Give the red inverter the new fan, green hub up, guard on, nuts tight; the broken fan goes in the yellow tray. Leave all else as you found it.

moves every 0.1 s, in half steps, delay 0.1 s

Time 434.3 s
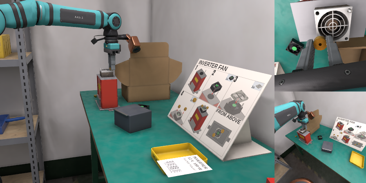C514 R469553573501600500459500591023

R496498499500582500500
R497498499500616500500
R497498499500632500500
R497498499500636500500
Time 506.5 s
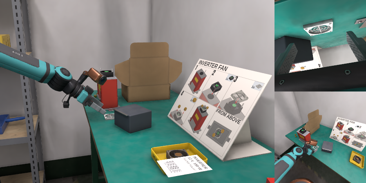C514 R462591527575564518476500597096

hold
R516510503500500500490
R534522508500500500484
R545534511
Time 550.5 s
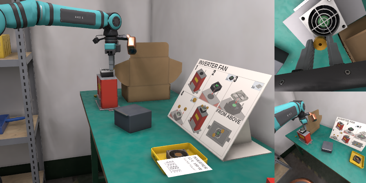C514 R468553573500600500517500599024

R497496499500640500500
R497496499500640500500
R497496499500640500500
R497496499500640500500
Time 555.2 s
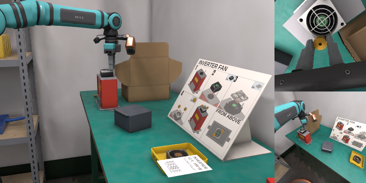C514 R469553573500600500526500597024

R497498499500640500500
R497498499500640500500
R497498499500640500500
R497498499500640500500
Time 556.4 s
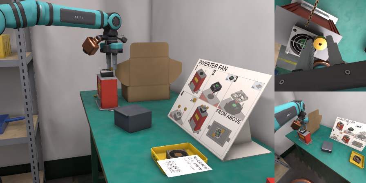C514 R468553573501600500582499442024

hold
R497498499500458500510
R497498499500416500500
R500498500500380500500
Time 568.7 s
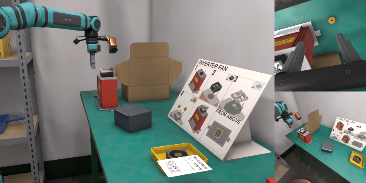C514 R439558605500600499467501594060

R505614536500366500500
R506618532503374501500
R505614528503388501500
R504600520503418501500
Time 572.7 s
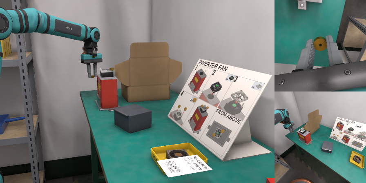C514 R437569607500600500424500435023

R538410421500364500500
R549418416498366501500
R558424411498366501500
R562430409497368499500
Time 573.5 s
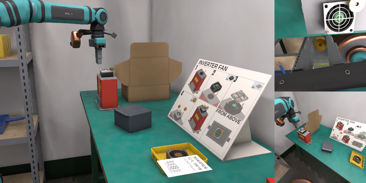C514 R451547584500600501547501412023

R508526487
R503518495500494500500
hold
hold
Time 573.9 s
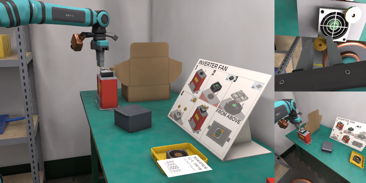C514 R453551581500600500556500417023

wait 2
R499500498
R500502500
R500506500
R500510500
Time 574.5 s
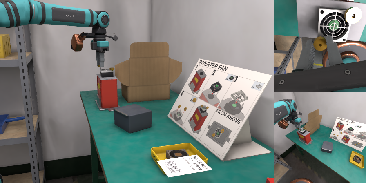C514 R453551581500600500556500417023

R499512498
hold
hold
hold
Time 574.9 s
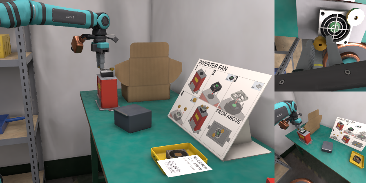C514 R453553582500600500556500417023

R499500496500544500500
R499500496500590500500
R499500496499630498500
R499500496500648500500
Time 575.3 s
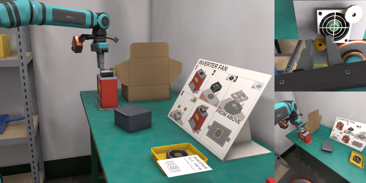C514 R453553582500600500542500409023

R499500496500652500500
R499500496500654500500
R499500496498654501500
R499500496498656501500
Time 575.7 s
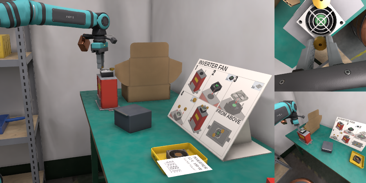C514 R453553582500600500466500406023

R499500496500656500500
R499500496500656500500
R497500497499656498500
R497500497497656499500
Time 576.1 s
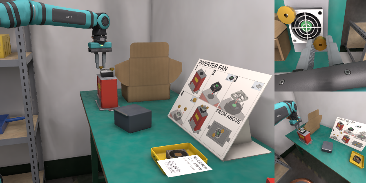C514 R453553582500600500408500461023

R497500497498656501500
R497500497500656500500
R497500497500656500500
R497500497498654501500
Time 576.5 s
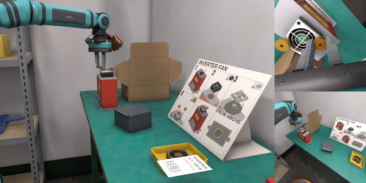C514 R453553582500600500409500542023

R497500497498654501500
R497500497498654501500
R497500497498656501500
R497500497498656501500
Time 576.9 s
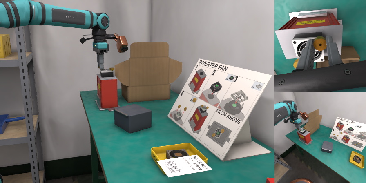C514 R453553582500600501468500595023

R497500497498656501500
R497500497498656501500
R497500497498656501500
R497500497499656503500
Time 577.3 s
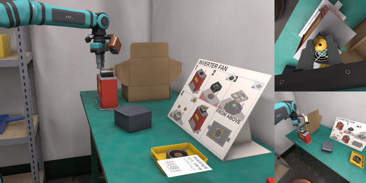C514 R453553582501600500548499588023

R497500497501654502500
R499500496501654502500
R499500496500654500500
R499500496501648502500
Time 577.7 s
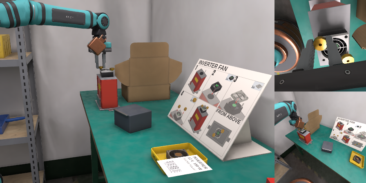C514 R453553582500600500597499525023

R497500497501610502500
R497500497501566502500
hold
hold
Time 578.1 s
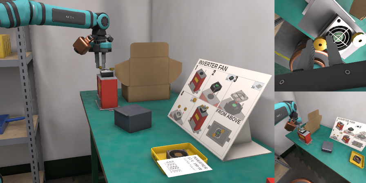C514 R453553582500600500592500461023

hold
hold
R499498498500500500500
hold
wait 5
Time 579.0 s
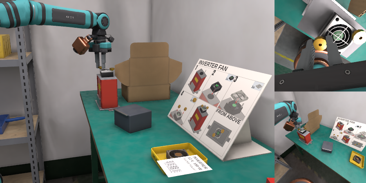C514 R453553582500600500590500457023

hold
R499498498500492500511
R499498498500456500500
R497500497498410501500
R497500497500374500500
R497498499500356500500
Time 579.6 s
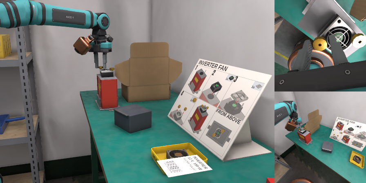C514 R453553582500600500596500474034

R499498498500350500500
R499496498500346500500
R499498498500346500500
R497498499500346500500
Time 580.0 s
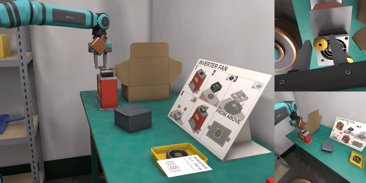C514 R453554582500600500587500549034

R497498499500346500500
R497498499502346499500
R499496498502346499500
R499496498502346499500
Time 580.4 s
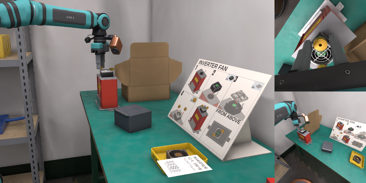C514 R453554582499600499523501597034

R499496498502346499500
R499498498502346499500
R497498499502346499500
R497498499500346500500
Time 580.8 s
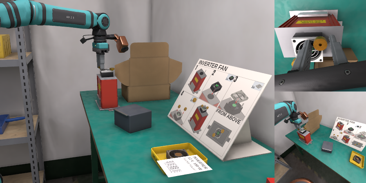C514 R453553582500600500444500583034

R497498499500346500500
R499498498500346500500
R499498498501346502500
R499498498501346502500
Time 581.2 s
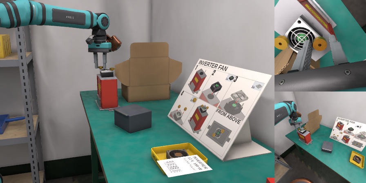C514 R453554582500600499401500516034

R499498498501346502500
R499498498501346502500
R499498498501346502500
R499498498500346500500
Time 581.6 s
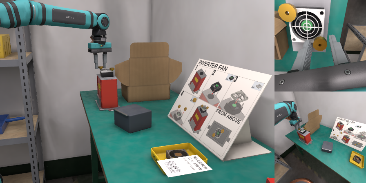C514 R453554582500600500421500438034

R499498498500346500500
R499496498500346500500
R497496499501346502500
R499498498501354502500
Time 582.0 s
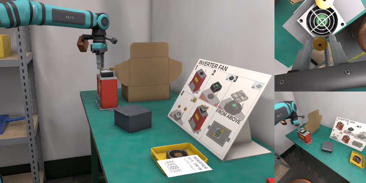C514 R453554581500600500492500400034

R499498498500392500500
hold
hold
hold
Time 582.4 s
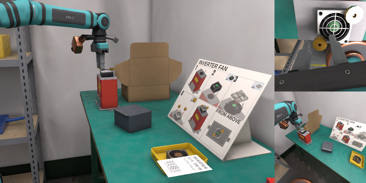C514 R453553581500600500554500416034

hold
hold
R497498499500500500485
hold
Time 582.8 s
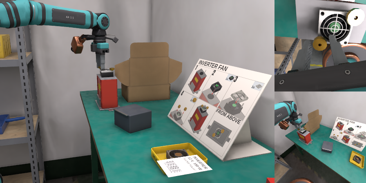C514 R453553581500600500556500417033

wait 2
R499498498500508500500
R499498498500546500500
R499498498500590500500
R499498498500626500500
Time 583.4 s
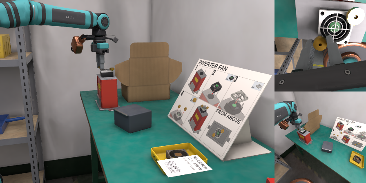C514 R453553582500600500552500415024

R499498498500644500500
R499498498500650500500
R499498498500652500500
R499498498500654500500
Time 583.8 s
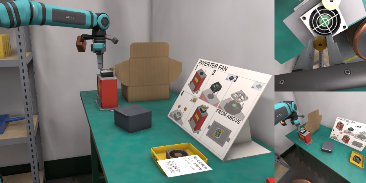C514 R453554582500600500485500401024

R499498498500654500500
R499498498499654498500
R499498498499654498500
R499498496499654498500
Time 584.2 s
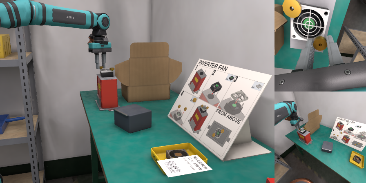C514 R453554582499600500417499444024

R499498496499654498500
R499498496499654498500
R499498496499654498500
R499498496499654498500
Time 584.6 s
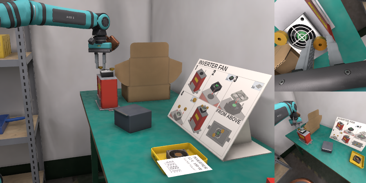C514 R453554582499600500403499523024

R499498496499654498500
R497498497500654500500
R497498499498654501500
R497498499498654501500
